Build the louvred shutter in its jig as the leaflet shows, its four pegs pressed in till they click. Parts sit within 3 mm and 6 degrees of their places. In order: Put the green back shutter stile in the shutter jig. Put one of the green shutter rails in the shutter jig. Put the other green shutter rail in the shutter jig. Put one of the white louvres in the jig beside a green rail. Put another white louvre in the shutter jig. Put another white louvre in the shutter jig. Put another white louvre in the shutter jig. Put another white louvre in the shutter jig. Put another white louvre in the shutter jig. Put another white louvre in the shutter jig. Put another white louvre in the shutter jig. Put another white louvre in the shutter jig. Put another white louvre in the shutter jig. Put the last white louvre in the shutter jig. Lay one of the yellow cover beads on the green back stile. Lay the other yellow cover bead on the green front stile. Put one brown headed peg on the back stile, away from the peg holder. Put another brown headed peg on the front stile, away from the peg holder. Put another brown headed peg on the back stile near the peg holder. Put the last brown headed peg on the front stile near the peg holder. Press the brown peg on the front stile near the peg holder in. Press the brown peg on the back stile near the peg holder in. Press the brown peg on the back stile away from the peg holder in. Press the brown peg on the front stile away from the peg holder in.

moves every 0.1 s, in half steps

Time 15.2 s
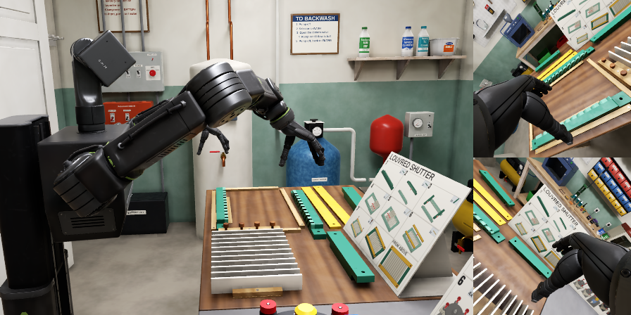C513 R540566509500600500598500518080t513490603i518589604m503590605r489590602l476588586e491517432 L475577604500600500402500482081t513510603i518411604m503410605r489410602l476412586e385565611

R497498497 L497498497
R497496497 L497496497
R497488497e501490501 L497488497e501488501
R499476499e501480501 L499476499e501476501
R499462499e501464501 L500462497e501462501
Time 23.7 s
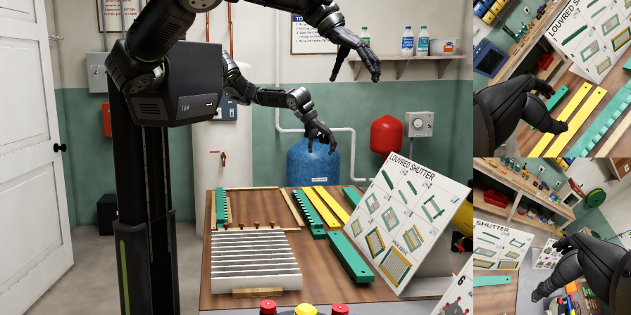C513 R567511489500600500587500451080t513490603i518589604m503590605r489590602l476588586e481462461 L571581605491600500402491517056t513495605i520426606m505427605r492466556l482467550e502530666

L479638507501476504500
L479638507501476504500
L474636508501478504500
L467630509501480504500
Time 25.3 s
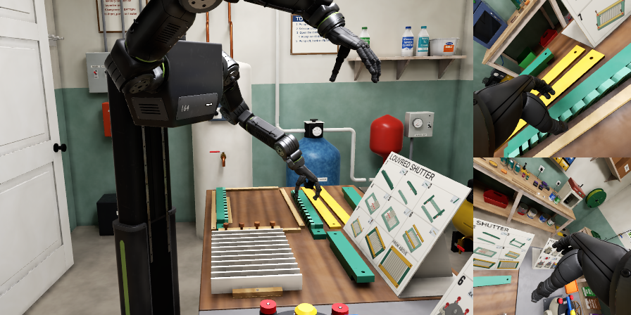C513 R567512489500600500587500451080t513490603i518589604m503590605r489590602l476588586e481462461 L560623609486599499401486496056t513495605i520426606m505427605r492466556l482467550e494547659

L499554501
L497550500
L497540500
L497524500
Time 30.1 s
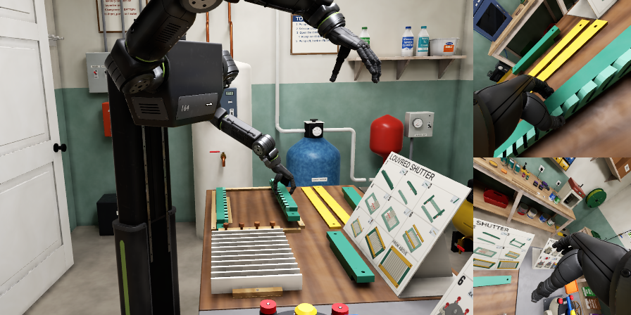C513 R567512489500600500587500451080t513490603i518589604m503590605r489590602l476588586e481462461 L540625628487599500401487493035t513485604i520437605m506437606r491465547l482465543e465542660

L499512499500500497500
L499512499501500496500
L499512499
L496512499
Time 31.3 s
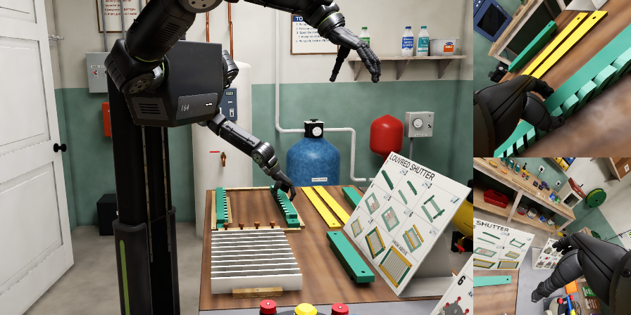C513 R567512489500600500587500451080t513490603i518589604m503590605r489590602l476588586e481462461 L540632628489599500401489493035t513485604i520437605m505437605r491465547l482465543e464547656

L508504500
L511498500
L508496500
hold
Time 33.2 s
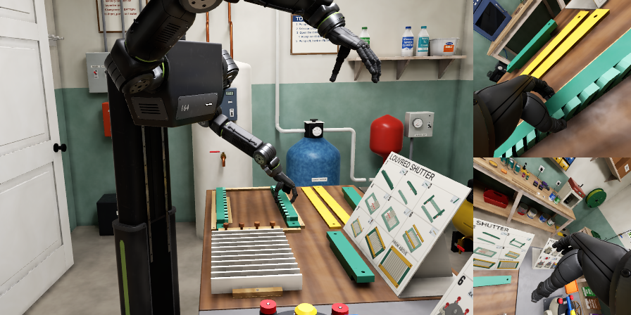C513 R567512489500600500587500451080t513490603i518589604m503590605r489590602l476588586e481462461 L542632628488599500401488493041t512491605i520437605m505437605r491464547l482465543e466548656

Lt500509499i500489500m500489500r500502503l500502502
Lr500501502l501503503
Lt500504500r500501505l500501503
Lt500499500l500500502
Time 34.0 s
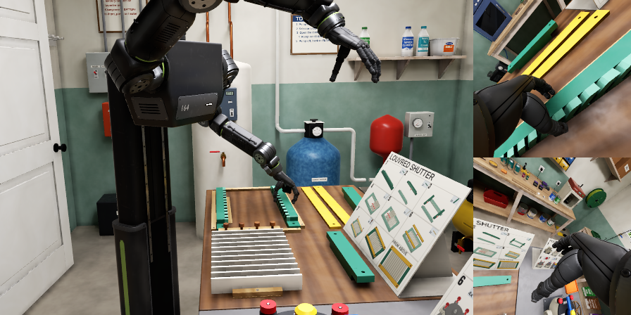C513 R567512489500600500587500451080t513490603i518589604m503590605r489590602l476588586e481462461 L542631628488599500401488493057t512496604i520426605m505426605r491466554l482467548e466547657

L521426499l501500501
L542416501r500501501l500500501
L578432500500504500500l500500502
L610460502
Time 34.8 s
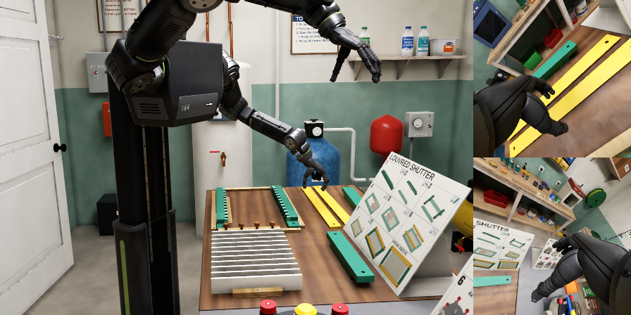C513 R567512489500600500587500451080t513490603i518589604m503590605r489590602l476588586e481462461 L573619628487599500401487497057t512496604i520426605m505426605r491466556l482467550e492542662

L644494505
L646494507500506500500
L643496507
L637500507499504499500
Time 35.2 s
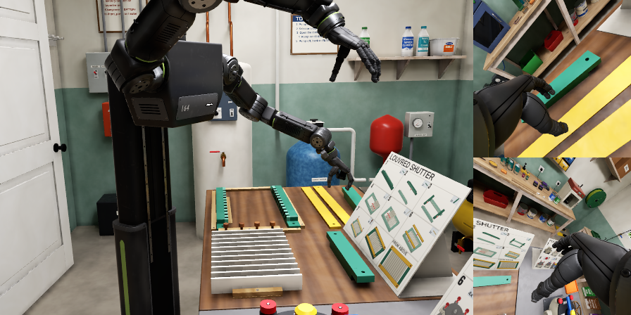C513 R567511489500600500587500451080t513490603i518589604m503590605r489590602l476588586e481462461 L594619629486599500401486500057t512496604i520426605m505426605r491466556l482467550e513543656

L615506503500504497500
L589510500
L552508497
hold
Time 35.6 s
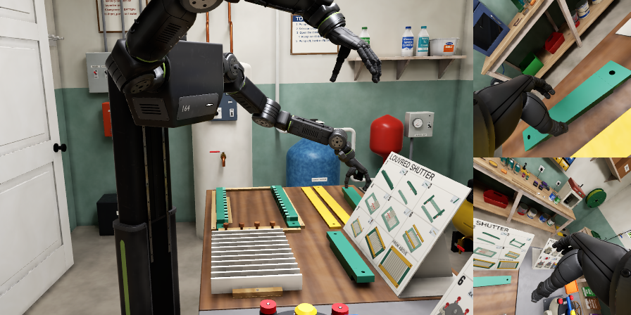C513 R567512489500600500587500451080t513490603i518589604m503590605r489590602l476588586e480462461 L612620630487599500401487501057t512496604i520426605m505426605r492466556l482467550e524548645

L504502496
hold
L496500499500500500500
hold
hold
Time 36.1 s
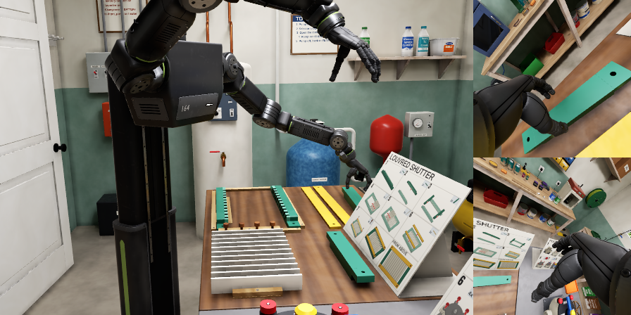C513 R567512489500600500587500451080t513490603i518589604m503590605r489590602l476588586e480462461 L612621630487599501401487502057t512496604i520426605m505426605r492466556l482467550e525548644

L496514499
L493532498
L493548498499500501500
L494554497
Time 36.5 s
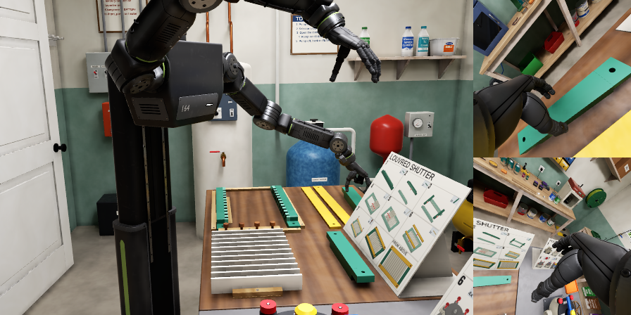C513 R567512489500600500587500451080t513490603i518589604m503590605r489590602l476588586e480462461 L612625630486599500401486502057t512496604i520426605m505426605r492466556l482467550e526550642

L494548497
L494540497
hold
L496510499
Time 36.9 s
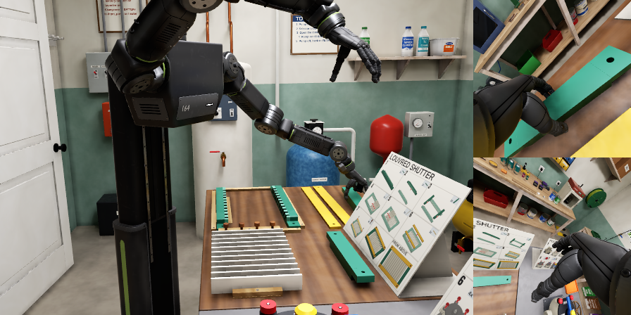C513 R567512489500600500587500451080t513490603i518589604m503590605r489590602l476588586e480462461 L611632629486599500401486502057t512496604i520426605m505426605r491466556l482467550e527554637

L497500500
hold
hold
Lt500496500i500504500m500503500
Lt500490500i500510500m500508500
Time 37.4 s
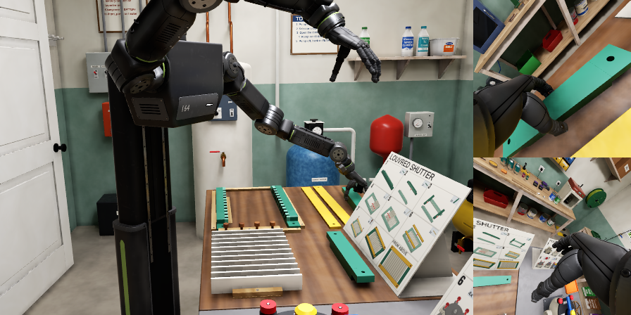C513 R567512489500600500587500451080t513490603i518589604m503590605r489590602l476588586e480462461 L611633629486599500401486502054t512494604i520428605m505427605r492466556l482467550e527554637

Lt500497500i500502500m500503500
Lt501492500i500504500m500503500r500500499l500500499
Lt501485499i499507500m500507499r500500498l500500498
Lt502477496i499512499m500511498r500500497l501500498
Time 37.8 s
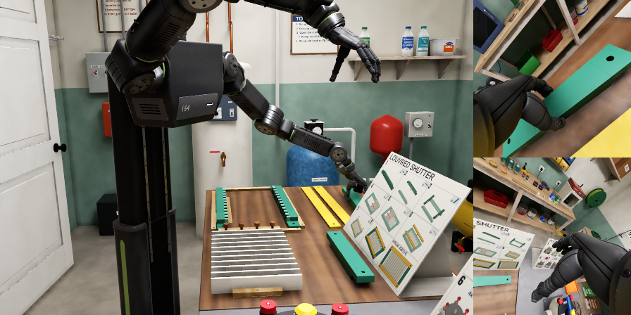C513 R567512489500600500587500451080t513490603i518589604m503590605r489590602l476588586e480462461 L611633629486599500401486502041t513486604i520433605m505433605r492466554l482467549e527554637

Lt501479496i499511499l501499498
Lt502477495i499513498m500511498r500500498l501499498
L497496500r500500498
L497482500r500500498l500500498
L497462500r500500498l500500498
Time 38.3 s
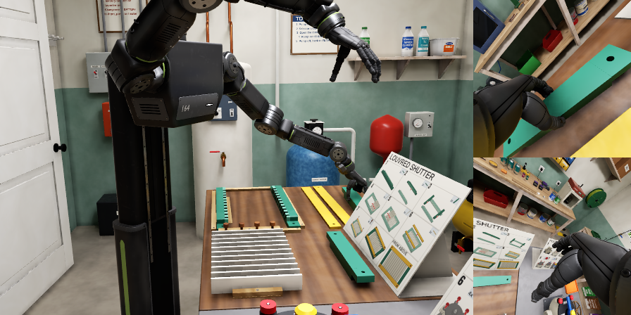C513 R567512489500600500587500451080t513490603i518589604m503590605r489590602l476588586e481462461 L611632629486599500401486502039t513486605i520434605m506434605r492466551l482466546e527554637

L497430500
L490406504500498500500m499511497r500500498l500500498
L461408523500488500500
L427426545500476500500
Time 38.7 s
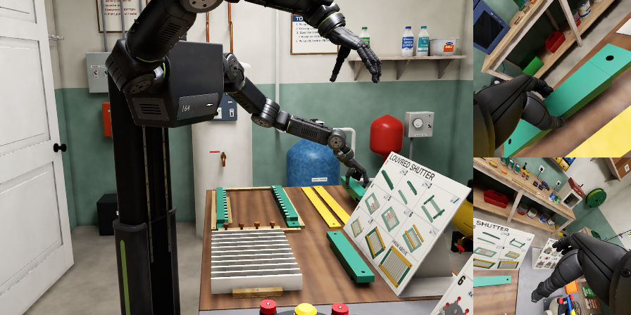C513 R567512489500600500587500451080t513490603i518589604m503590605r489590602l476588586e480462461 L609619631486599500401486498039t513486605i520434605m505434605r492467549l482466544e524548646

L396454565500466500500t501477494r500499499l500499499
L380476574500460500500
L374490577499458501500
L371496580500456503500
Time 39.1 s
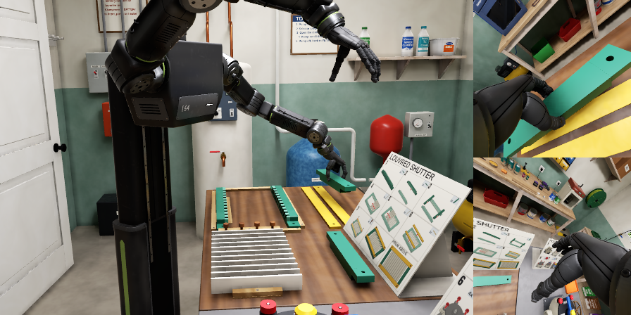C513 R567511489500600500587500451080t513490603i518589604m503590605r489590602l476588586e480462461 L591615643487599496404486477039t512486604i520434605m505434605r492466548l482465543e510538660

L370496581500456503500r500499499
L370496584501454501500
L370496584501452499500e363520505
L368496583501450499500e353544480
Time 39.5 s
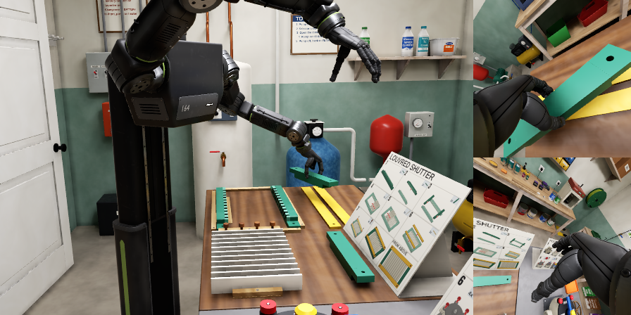C513 R567512489500600500587500451080t513490603i518589604m503590605r489590602l476588586e481462461 L573615654488599493411486457039t512486604i520434605m505434605r492465548l482465543e490538665

L370496575501448501500e355556459
L371498568501448501500e364562442
L376500561501446501500e381550440
L379500556501446501500e392550432
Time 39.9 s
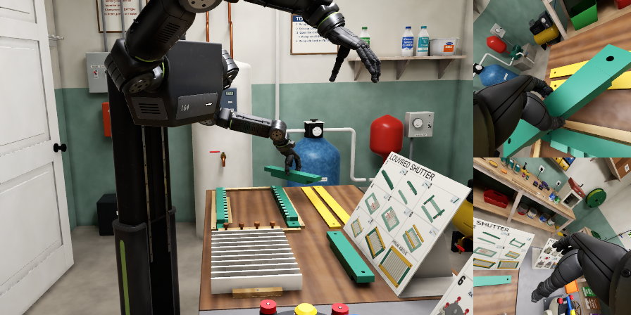C513 R567512489500600500587500451080t513490603i518589604m503590605r489590602l476588586e481462461 L553615666490599490427486433039t512486604i520434605m505434605r492465548l482465543e467547657

L382500553501446501500e406536435
L385500547501448501500
L389500540500448500500
L395500532500448500500
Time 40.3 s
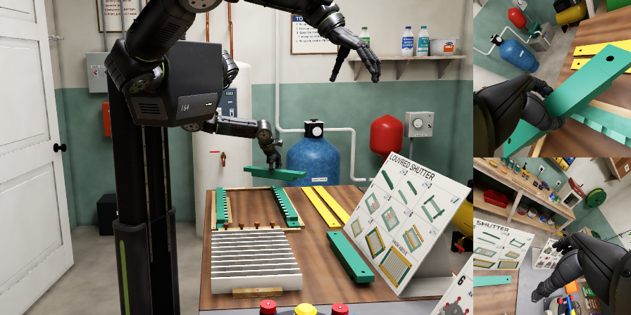C513 R567512489500600500587500451080t513490603i518589604m503590605r489590602l476588586e481462461 L533615674494599487452486413039t512486604i520434605m505434605r492465548l482465543e453551648

L403500524500448500500e447500462
L411500517501448501500e455496468
L415498513501448501500e460498470
L418500510500448500500e464504463
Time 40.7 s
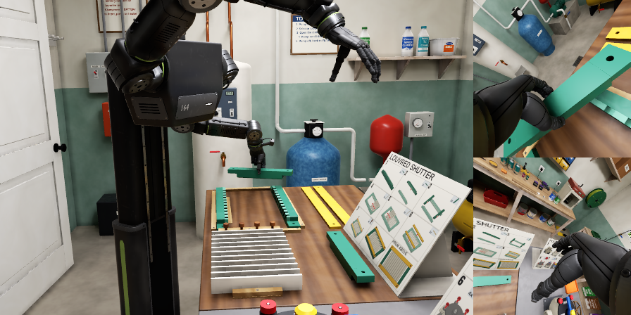C513 R567512489500600500587500451080t513490603i518589604m503590605r489590602l476588586e481462461 L519615677498599486480486403039t512486604i520434605m505434605r492465548l482465543e444551642

L421504507500448500500e468510458
L425512506500452500500
L443530505500464500500
L465544501
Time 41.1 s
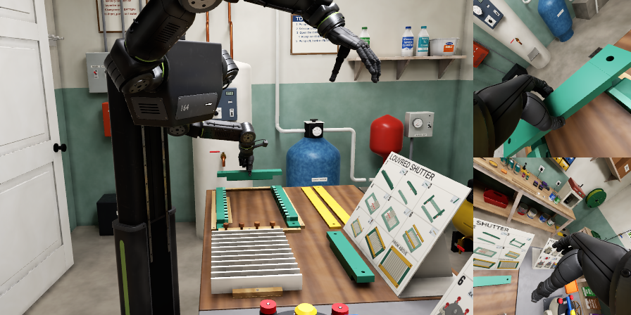C513 R567512489500600500587500451080t513490603i518589604m503590605r489590602l476588586e481462461 L509617678501599486503486401039t512486604i520434605m505434605r492465548l482465543e439553635

L484538501
hold
L497506500
hold
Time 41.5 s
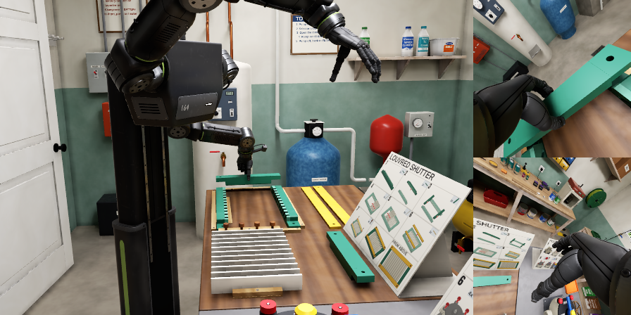C513 R567512489500600500587500451080t513490603i518589604m503590605r489590602l476588586e481462461 L507622679501599486506486401039t512486604i520434605m505434605r492465548l482465543e440555633

L496498499
hold
L496498499500498500500
hold
L497502500
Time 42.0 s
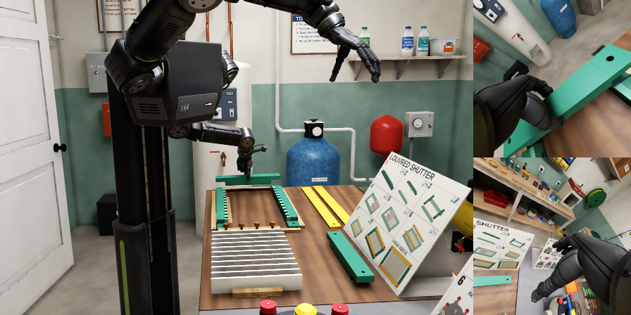C513 R567512489500600500587500451080t513490603i518589604m503590605r489590602l476588586e481462461 L507622679501599486507486401039t512486604i520434605m505434605r492465548l482465543e440555633

L499506501
L497510503
L497512503
L496512501
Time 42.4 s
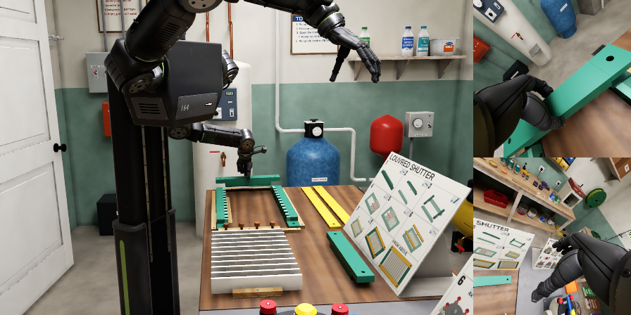C513 R567512489500600500587500451080t513490603i518589604m503590605r489590602l476588586e481462461 L507624679501599486507486401039t512486604i520434605m505434605r492465548l482465543e441556633

L497512500
L497512500
L497512500
L497512500
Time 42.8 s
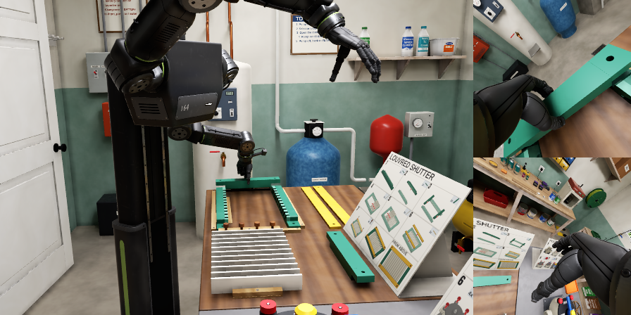C513 R567512489500600500587500451080t513490603i518589604m503590605r489590602l476588586e481462461 L507627679501599486507486401039t512486604i520434605m505434605r492465548l482465543e441557632

L497512500
L497512497
L499512496
L499512496
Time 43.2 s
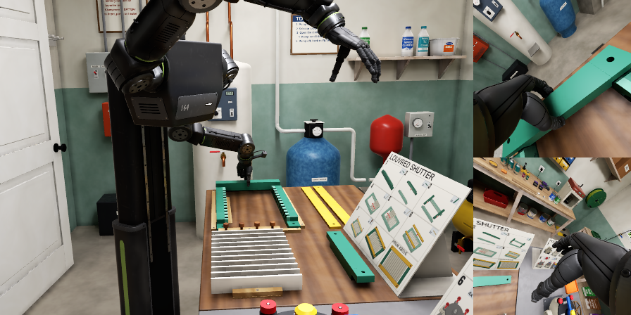C513 R567512489500600500587500451080t513490603i518589604m503590605r489590602l476588586e481462461 L507629679501599486507486401039t512486604i520434605m505434605r492465548l482465543e442558632

L499512496
L497512497
L496514499
L496514499
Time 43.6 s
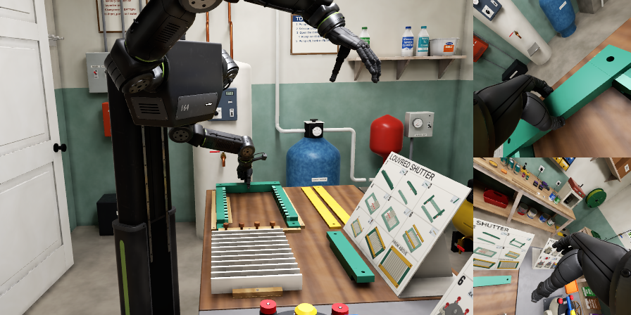C513 R567512489500600500587500451080t513490603i518589604m503590605r489590602l476588586e481462461 L507631679501599486507486401039t512486604i520434605m505434605r492465548l482465543e443559631

hold
hold
hold
R478504483 Lt502482496i500510499m500509498r500499499
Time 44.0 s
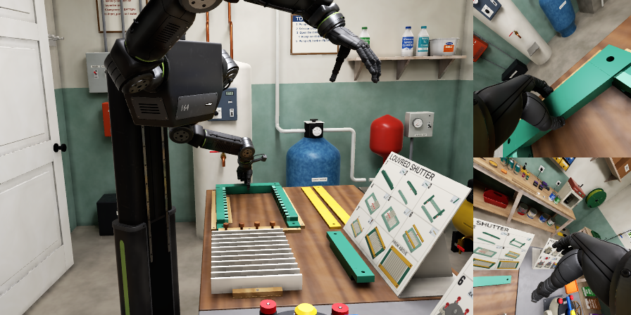C513 R567512489500600500587500451080t513490603i518589604m503590605r489590602l476588586e481462461 L507632679501599486507486401039t512486604i520434605m505434605r492465547l482465543e443559631

R455510465 L497496500t501493499i500504499m500503499
R426516441 L497474500t500501500i500499500m500499500r500501500
R405522422 L499448496r500501501e484480512
R391526410 L509422480501504499500t500501500i500498500m500498500e480474514
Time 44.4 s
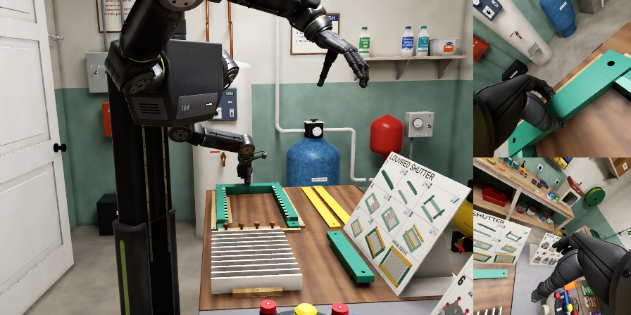C513 R556514480500600500587500451080t513490603i518589604m503590605r489590602l476588586e472463453 L507628679501599486507486401042t512487604i520432605m505432605r492465548l482465543e442558631

R384530406 L523416464500510500500t500502500i500498500m500498500
R384530406 L548436449500522500500t500506500i500495500m500495500r500500501l500500501
R384532406e374536430 L570464443500536500500t500509500i500493500m500493500r500502502
R384530406e368544438 L587488441500546500500t500507500i500495500m500495500r500501505l500502504
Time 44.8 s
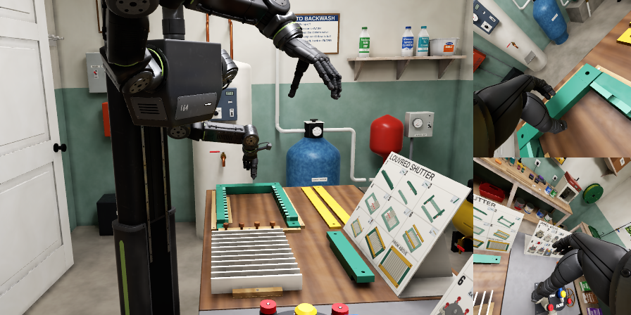C513 R538519464501600500587499451080t513490603i518589604m503590605r489590602l476588586e454467440 L515618671500599487494487401054t512494605i520427605m505427605r492466549l482465544e441556633

R384530406e364552448 L594496442500552500500l500501503e543506536
R383530407 L596498441500552500500r500500503l501502503e549500548
R383530407 L593498441500552500500r500500502l501501502e554498548
R383532407 L592500437500552500500r500500502l501501502e559500543
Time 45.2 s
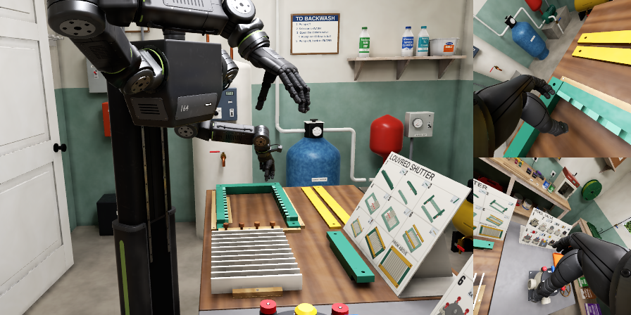C513 R522524451501600500587500451080t513490603i518589604m503590605r489590602l476588586e431476432 L529618662496599488469487406058t512496605i520426605m505425605r492467553l482467548e449556640

R384530406 L592500434499552499500
R384532406 L589500422499552499500r500500502l500500501e564506532
R387532406 L582498410497552500500l500500501e569504534
R386532407 L576498391499550501500e569508525
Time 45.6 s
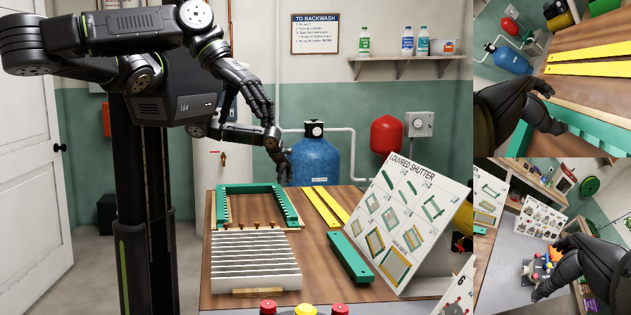C513 R501529434501600500587500451080t513490603i518589604m503590605r489590602l476588586e409493431 L545618648492599489440487421058t512496605i520426605m505425605r492467555l482468549e459557646

R386532407 L569500378500548500500e570516513
R387530409e403598546 L563500370500548500500
R391530410e416572551 L558500364499546499500
R405526422e428538547 L558498361497546500500
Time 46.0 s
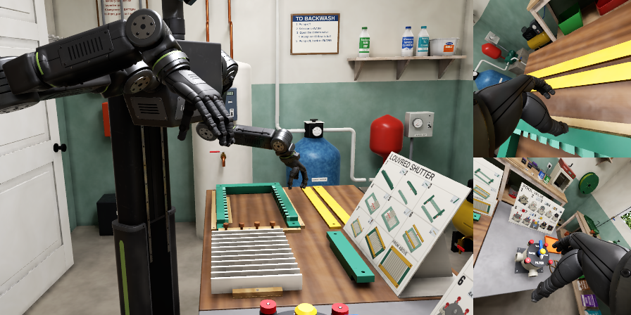C513 R486534421501600501587500451080t513490603i518589604m503590605r489590602l476588586e393511438 L554618630489599492424487437058t512496605i520426605m505425605r492467556l482468550e471560647

R426518441e448516536 L556498360497546500500
R454510464 L553498360499544501500
R478504483 L551498359499542499500
L545500357499538499500
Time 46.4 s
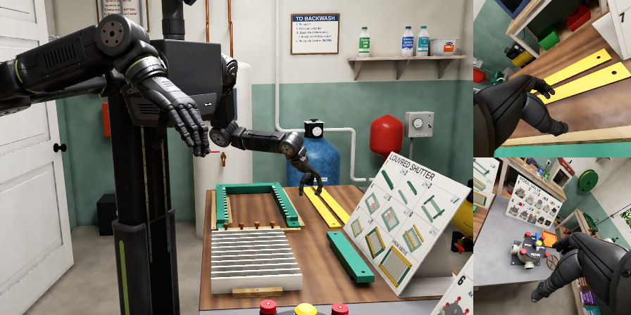C513 R476536413500600500587500451080t513490603i518589604m503590605r489590602l476588586e386513443 L564618604487599495409486460058t512496605i520426605m505425605r492467556l482468550e484566642

L538500358497532500500
L528498365497526500500e586516456
L518496377497518500500e638462508
L509498394497514500500e676420533
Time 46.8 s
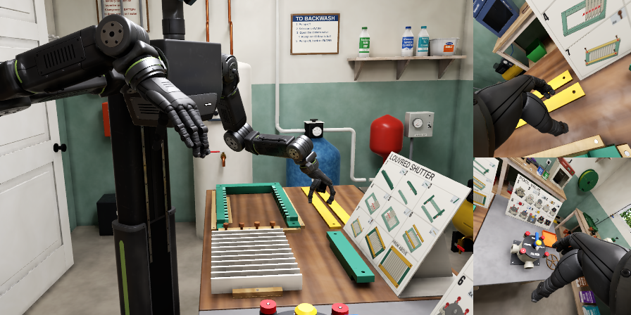C513 R476536413500600500587500451080t513490603i518589604m503590605r489590602l476588586e386513443 L568618584487599497405486473058t512496605i520426605m505425605r492467556l482468550e499569635

L503500400499510501500e699396516
L502504398499508501500e691400474
L505502387500508503500e672412431
L508500376500508503500e643432398
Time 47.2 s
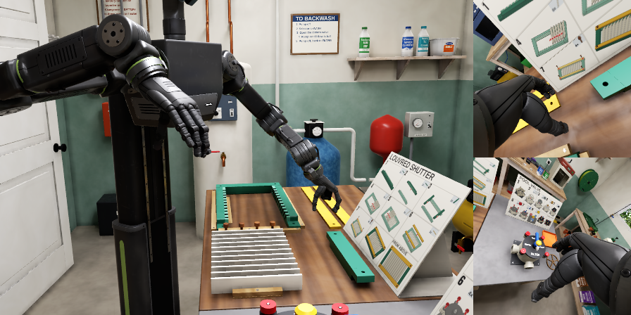C513 R476536413500600500587500451080t513490603i518589604m503590605r489590602l476588586e386513443 L569619563487599498403486480058t512496605i520426605m505425605r492467556l482468550e530554633

L508496364500510500500e613452378
L508496356500512500500e583472367
L508496353500514500500e558486361
L508496350499514501500e545484357
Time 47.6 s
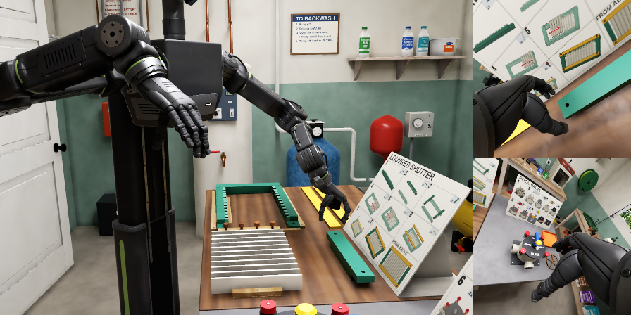C513 R476536413500600500587500451080t513490603i518589604m503590605r489590602l476588586e386513443 L570619540486599499402486486058t512496605i520426605m505425605r492467556l482468550e545549613

L508498353497512500500e537474351
L511500356499510499500e525468351
L514504376499508499500e509476366
L517508403
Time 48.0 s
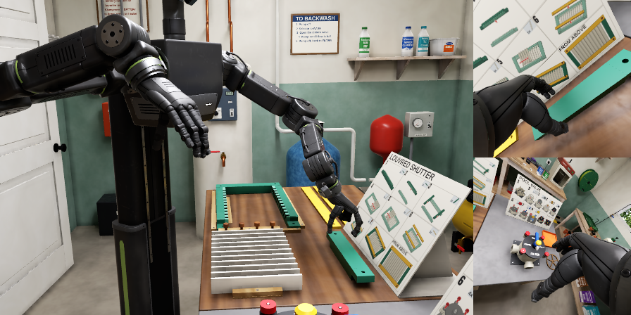C513 R476536413500600500587500451080t513490603i518589604m503590605r489590602l476588586e386513443 L572619517486599500401486492058t512496605i520426605m505425605r492467556l482468550e550545589

L514510437
hold
hold
hold
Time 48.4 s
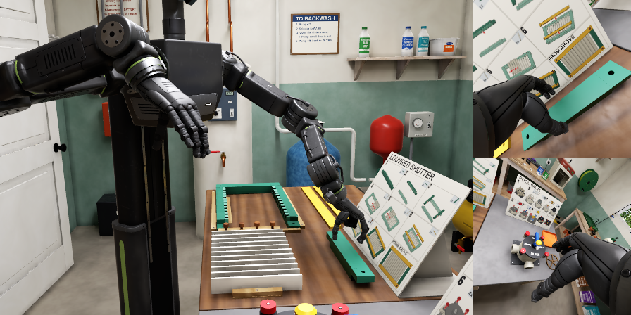C513 R476536413500600500587500451080t513490603i518589604m503590605r489590602l476588586e386513443 L574620511486599499401486492058t512496605i520426605m505425605r492467556l482468550e548545580

hold
hold
hold
hold
R500496506 L501500504500502500500
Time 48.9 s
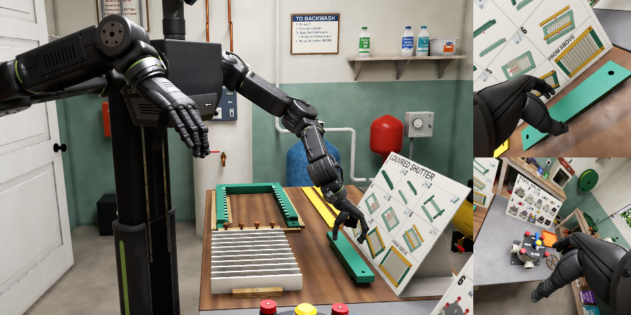C513 R476536413500600500587500451080t513490603i518589604m503590605r489590602l476588586e386513443 L574621511486599499401486492058t512496605i520426605m505425605r492467556l482468550e548545580

R498496507
hold
hold
L499498504
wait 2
